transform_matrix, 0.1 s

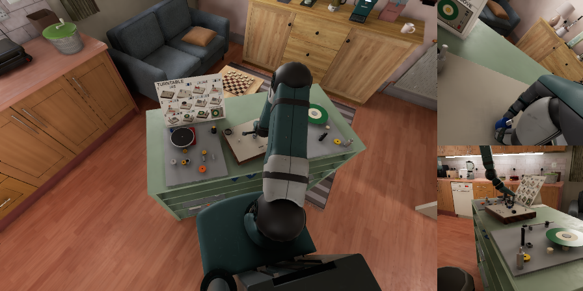R 555 -183 70, 0 0 -100, 93 -37 0, 5, tips 15 33 124, 16 62 125, 7 45 63. Base. Head -13 58. Camera 7 158 942, 51 -12 -85, -22 -98 0
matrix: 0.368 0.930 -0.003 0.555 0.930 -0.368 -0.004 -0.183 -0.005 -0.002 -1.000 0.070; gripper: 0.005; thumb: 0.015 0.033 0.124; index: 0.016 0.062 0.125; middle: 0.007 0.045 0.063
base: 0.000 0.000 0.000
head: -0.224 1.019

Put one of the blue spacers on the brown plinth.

matrix: 0.368 0.930 -0.003 0.555 0.930 -0.368 -0.005 -0.183 -0.006 -0.001 -1.000 0.066; gripper: 0.000; thumb: 0.016 0.046 0.120; index: 0.018 0.050 0.121
